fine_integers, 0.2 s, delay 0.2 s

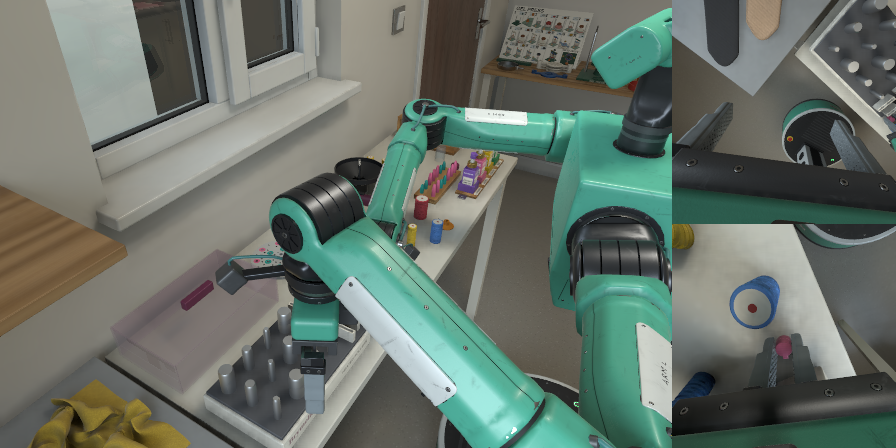R 464 179 23, 1 -1 -100, -88 47 -2, 17. L 420 556 314, 1 1 -100, 35 -94 -1, 110. Base. Camera 253 912 783, 31 -77 -56, -93 -37 0
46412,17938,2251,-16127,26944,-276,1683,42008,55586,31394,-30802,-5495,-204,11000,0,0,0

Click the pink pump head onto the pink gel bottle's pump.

45991,15330,9588,-17325,26176,-281,0,41993,55587,31407,-30807,-5495,-217,11000,2,-4,2
